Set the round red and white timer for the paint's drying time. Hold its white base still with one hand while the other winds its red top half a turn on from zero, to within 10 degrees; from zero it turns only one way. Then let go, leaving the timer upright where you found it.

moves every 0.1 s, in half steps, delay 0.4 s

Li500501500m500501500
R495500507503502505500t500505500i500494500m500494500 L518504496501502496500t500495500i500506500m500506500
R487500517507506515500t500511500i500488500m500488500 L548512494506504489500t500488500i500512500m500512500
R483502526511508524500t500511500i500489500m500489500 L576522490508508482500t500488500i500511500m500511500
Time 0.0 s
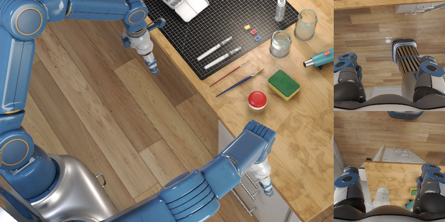C562 R534861393500600500446500584114t500428616i515570617m485570617e493764343 L458841482500600500554500416115t500572616i515429617m485429617e400746450

R480504533515510530500t500510499i500490499m500490499 L593528486510510479500t500490499i500510499m500510499
R477504538517512531500t500510499i500490499m500490499 L601528484511510477500t500498500i500501500m500501500
R477504538517512533500t500502500i500499500m500499500 L601528486511510475500t500490501i500509501m500509501
R477504538517510533500t500511501i500491501m500491501 L601528486511510475500t500498500i500501500m500501500
R475504538517512533500t500504500i500497500m500497500 L601528486511510475500t500491500i500507500m500507500
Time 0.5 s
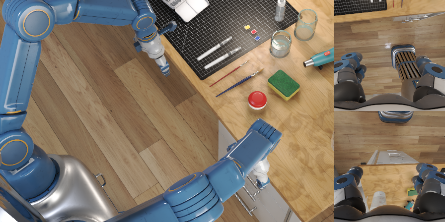C562 R532861398487599507450488586098t500438617i515559618m485559618e495768342 L470845480510599504550499413098t500561616i515441618m485441618e405748450

R475502536517512533500t500507500i500494500m500494500 L601528486511510475500t500501499i500499499m500499499
R477502536517512531500t500515498i500487499m500487499 L601528484511510473500t500495500i500504500m500504500
R477504536517512531500t500502500i500498500m500498500 L601528486511510473500t500503499i500498499m500498499
R475504538517512533500t500496500i500503500m500503500 L601528486511510475500i500498500m500498500
R475504536517510533500t500492500 L601528486511510475500
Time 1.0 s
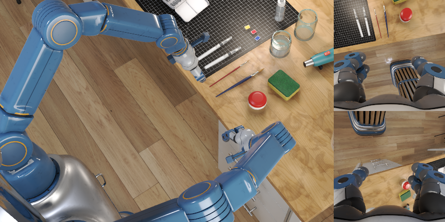C562 R525862408459588525468461587079t500449617i515551618m485551618e501780342 L499853476532594512541498409083t500553617i515447618m485447618e419757450

R475504536517510531500 L603528486513512475500t500502500
R479504533515512530500 L594526488511510477500
R482502530514510526500 L579522489510508479500
R488502519510506516500 L552514493507506484500
R493500508504502507500 L522506497
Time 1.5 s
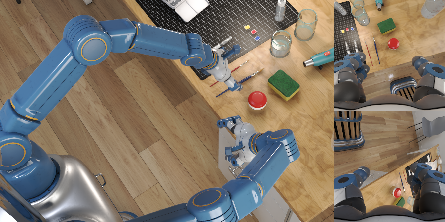C562 R519863418439567543492442581076t500450616i515549618m485549618e505794342 L527861472554583516531498405087t500555616i515446618m485446618e434770446

hold
hold
R498500498
hold
L498500500
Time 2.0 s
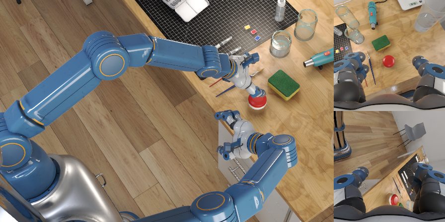C562 R516864424432553551507435576079t500448616i515550618m485550618e506803343 L542865470565574517526500403088t500556616i515446618m485446618e443783443

R500508500e500510500 L498508500e497510505
R500522500e500524500 L498522500e497524505
R500538500e500538500 L500538500e500538500
R500548500e500546500 L500546498e502546500
R498552498e500550500 L500552498e502550500
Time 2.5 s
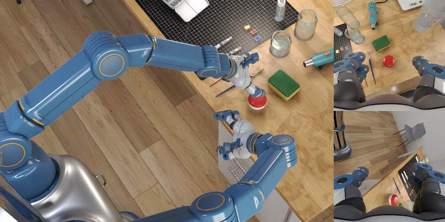C562 R516864424432553551507435576079t500448616i515550618m485550618e506803343 L541865470565574517526500403088t500556616i515446618m485446618e443783443

R498548498e500546500 L500548500e502548500
R498540500e500542500 L500540500e500542500
R500538500e500540500 L498538500e500540500
R500540498e500540500 L498540498e500540500
R500540500e500540500 L500538498e500540500
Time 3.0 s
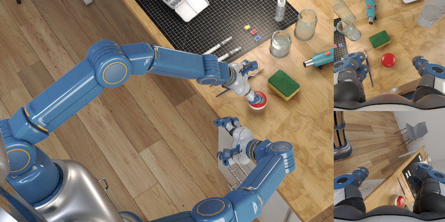C562 R516876424432553551507435576079t500448616i515550618m485550618e506814344 L541878470565574517526500403088t500556616i515446618m485446618e443794444

R498540500e500540500 L500538500e500540500
R498534500e500536498 L500534500e498536500
R500520500e499526496 L498520500e496526501
hold
L500500498
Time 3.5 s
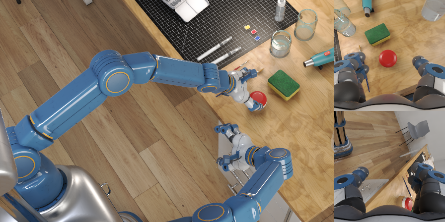C562 R516888424432553551507435576079t500448616i515550618m485550618e506825344 L541889470565574517526500403088t500556616i515446618m485446618e443805444

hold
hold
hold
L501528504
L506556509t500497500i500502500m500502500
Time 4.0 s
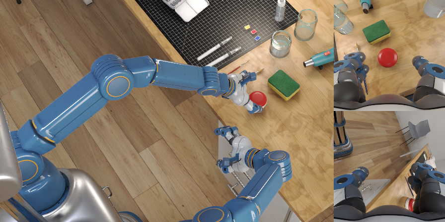C562 R516891424432553551507435576079t500448616i515550618m485550618e506831343 L541892470565574517526500403088t500556616i515446618m485446618e443811444

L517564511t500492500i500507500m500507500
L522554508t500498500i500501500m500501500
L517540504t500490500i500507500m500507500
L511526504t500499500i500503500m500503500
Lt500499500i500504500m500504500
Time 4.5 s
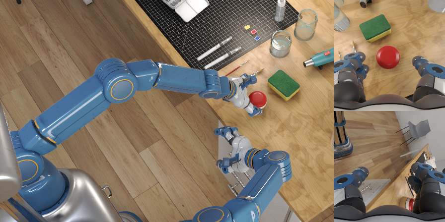C562 R516892424432553551507435576079t500448616i515550618m485550618e506831343 L543901472565574517526500403086t500555616i515446618m485446618e444816444

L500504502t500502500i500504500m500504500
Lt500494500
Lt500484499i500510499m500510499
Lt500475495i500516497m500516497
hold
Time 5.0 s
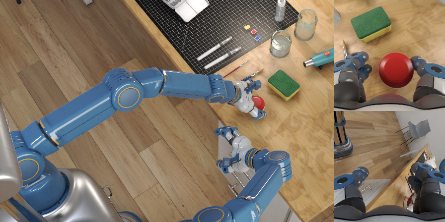C562 R516892424432553551507435576079t500448616i515550618m485550618e506831343 L546909473565574517526500403077t500551616i515452618m485452618e447829444

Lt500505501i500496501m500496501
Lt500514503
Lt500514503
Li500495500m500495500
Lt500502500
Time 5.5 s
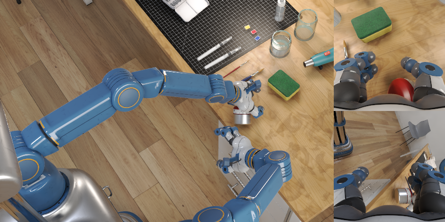C562 R516892424432553551507435576079t500448616i515550618m485550618e506831343 L546909473565574517526500403042t500531613i515466616m485466616e447829444

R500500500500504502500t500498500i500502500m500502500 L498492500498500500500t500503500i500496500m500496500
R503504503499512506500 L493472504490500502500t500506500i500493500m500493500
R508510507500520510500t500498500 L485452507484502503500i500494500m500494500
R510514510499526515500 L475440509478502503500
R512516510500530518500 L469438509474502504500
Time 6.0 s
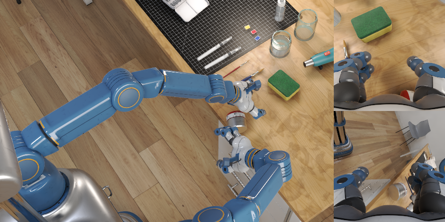C562 R516892424432553552507435576079t500448616i515550618m485550618e506831343 L546909473565574517526500403066t500545616i515457618m485457618e447829444

R512516510500532518500 L463444510472504504500
R514516509499534516500 L459452511472504504500
R513516512499532516500 L455458512472504504500
R511516512500532518500 L453460512470502504500
R513516512498532519500 L453464512471502506500
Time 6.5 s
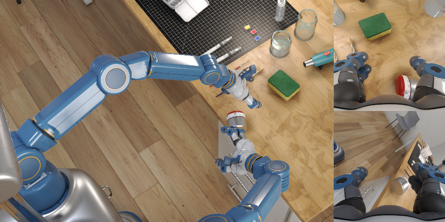C562 R518895426439544566532438572083t500446616i515552618m485552618e507834339 L541895475562578503525483405078t500551616i515451618m485451618e439823453

R513516512497532517500 L452466512473504506500e462504531
R512516510499532516500 L452466512472504504500
R512516510500532518500 L450466513472504504500
R513514512500532518500 L452466512472502504500
R513516512499532516500 L452468512472502504500
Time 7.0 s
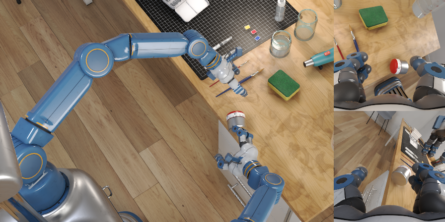C562 R522900430455536582562447558083t500446616i515552618m485552618e508838333 L528884478559579480524460411078t500551616i515451618m485451618e427819463

R511516514499532516500 L452468512473504506500
R512516516499534516500 L452468512473504506500
R512516518499532516500 L453468512472502504500
R511518522499530516500 L453466512472502504500
R510522535499528515500 L452468512472504504500
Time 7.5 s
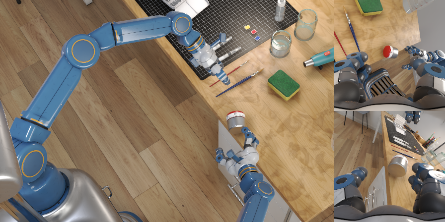C562 R526904433476531592584460536083t500446616i515552618m485552618e508844327 L515875482555573459524440424078t500551616i515451618m485451618e418819470

R507522543499522513500 L451468511472504504500
R504518546 L451468511473504506500
R499514543 L453470512473502506500
R499510533 L459474509476502503500
R500506520 L469478507482502502500
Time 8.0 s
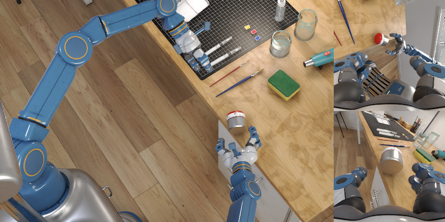C562 R529910440498530595596474510083t500446616i515552618m485552618e506854325 L502866486551562440525423441078t500551616i515451618m485451618e412821474

R500502508 L482488504490502502500
hold
hold
hold
hold
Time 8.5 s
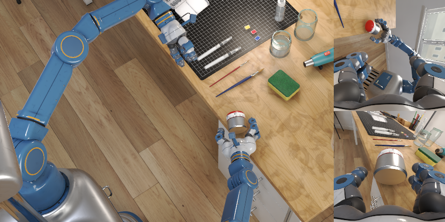C562 R529913449500530595597476508083t500446616i515552618m485552618e504858335 L492859488548550428527413458078t500551616i515451618m485451618e409824476

Rt500501500
Rt500506500i500494500m500494500
Rt500512500i500489500m500489500
Rt500512500i500489500m500489500
Rt500512500i500489500m500489500
Rt500512500i500488500m500488500
Rt500503499i500498499m500498499
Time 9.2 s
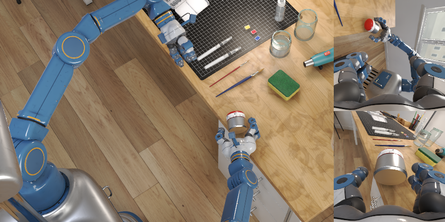C562 R529913449500530595597476508078t500449616i515550618m485550618e504858335 L492859488547550427527413458078t500551616i515451618m485451618e409824475

Rt500506498i500495498m500495498
Rt500511496i500491497m500491497
Rt500513496i500489497m500489497
Rt500514497i500489498m500489498
Rt500513497m501489498
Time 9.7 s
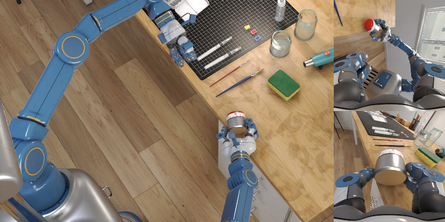C562 R529913449500530595597476508056t500461616i515539618m485539618e504858335 L492859488547550427527413458078t500551616i515451618m485451618e409824475

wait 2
R500486500502500500500
R498468500504498501500
R491442506511490504500
R482422512515484505500
R472422520520482506500
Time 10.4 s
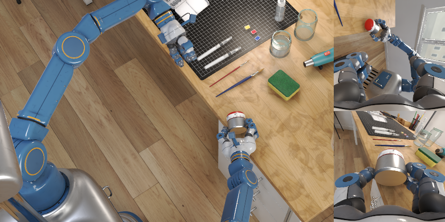C562 R529913449500530595597476508053t500463615i515538617m484538617e504858335 L492859488547550427527413458078t500551616i515451618m485451618e409824475

R461432527524480507500
R457442530524478507500
R456446532524476507500
R456448532524476507500
R454448532524478507500
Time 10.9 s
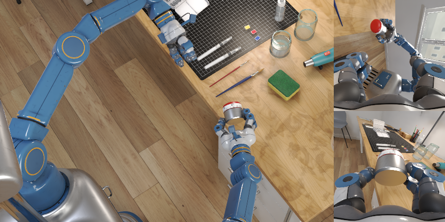C562 R525898452489519598596478515053t500463615i515538617m484538617e506852335 L492859488547550427527413458078t500551616i515451618m485451618e409824475

R454448532524478507500
R456448532524478507500
R461454529522480506500
R468464523517484504500
R480478512511492504500
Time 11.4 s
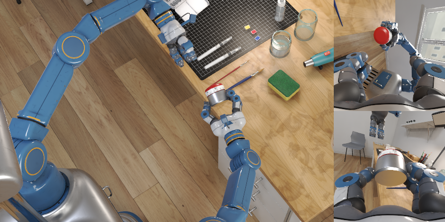C562 R514883461468496595593479531053t500463615i515538617m484538617e504854344 L492859488547550427527413458078t500551616i515451618m485451618e409824475

hold
hold
hold
L509508484t500498500i500503500m500503500
L518520470t500495500i500505500m500505500
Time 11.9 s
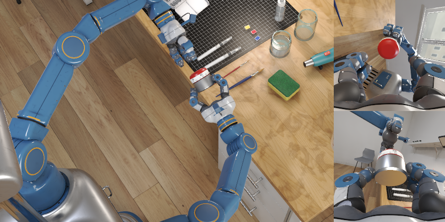C562 R504873468454479586588478542053t500463615i515538617m484538617e500856355 L492859488547550427527413458078t500551616i515451618m485451618e409824475

L524526460
L526526458t500497500i500502500m500502500
L521522465i500502500m500502500e500506502
L515514476t500494500i500507500m500507500e500510502
L506506489t500488500i500512500m500512500
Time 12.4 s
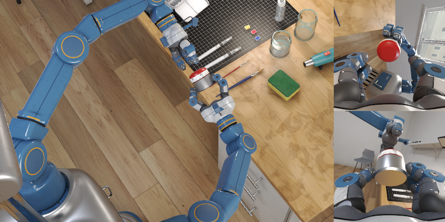C562 R504873468454478586588478541053t500463615i515538617m484538617e500856355 L494861485547550427527413458075t500550616i515452618m485452618e409824476

Ri499488498m502489498 Lt500488500i500512500m500512500
Lt500497499i500503499m500503499
L500498500t500495498i500505498m500503498
Lt500489496i500509497m500507497
L500498500502502498500t500488497i500510498m500508498
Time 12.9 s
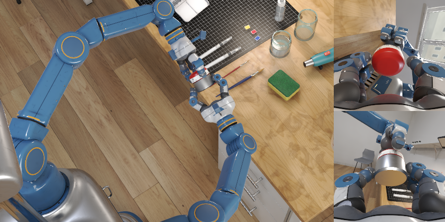C562 R504873468454478586588478541053t500463615i515538617m484538617e500856355 L499867477547550427527413458061t500543616i515459618m485459618e409825476

L498498500511510483500t500487496i500512497m500510498
L498498500521522467500t500487497i500513497m501510498
L498498500534536448500
L498500500545546431500t500488497
L498500500549550424500
L498498498549552424500
